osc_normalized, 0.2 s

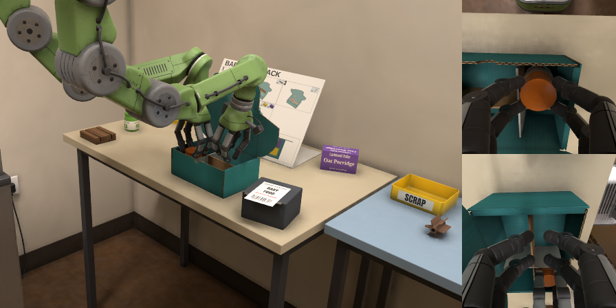R 536 -151 905, 0 25 -97, -100 0 0, 11, tips 18 -14 146, 18 14 146, -18 14 147, -18 -13 146. L 520 -29 884, 0 0 -100, 0 100 0, 34, tips 19 24 146, 18 -26 147, -18 -25 146, -18 24 147. Base. Camera -423 -1032 1427, 69 62 -37, 69 -73 5

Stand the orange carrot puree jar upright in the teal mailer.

[0.000, 0.000, 0.000, 0.000, 0.000, 0.000, 0.82, 0.000, 0.000, 0.000, 0.000, 0.000, 0.000, 0.000, 0.000, 0.000, 0.000, 0.000, 0.000, 0.000, 0.000, 0.000, 0.000, 0.000, 0.000, 0.41, 0.001, 0.012, 0.000, 0.000, -0.012, 0.001, 0.000, -0.013, 0.001, 0.000, 0.012, 0.001, 0.000, 0.000, 0.000]
